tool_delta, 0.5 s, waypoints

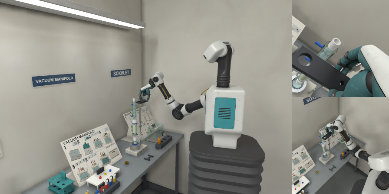R -16 314 1514, -7 100 -1, -88 -6 47, 34, tips 15 21 124, 24 71 125, 6 70 125, -10 42 56, -22 42 51. Base. Camera 766, 0 19 98, 100 1 0

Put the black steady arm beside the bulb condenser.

R473570441506501504486t502528491i498485496m500485495r500500500l501499501 B500500500
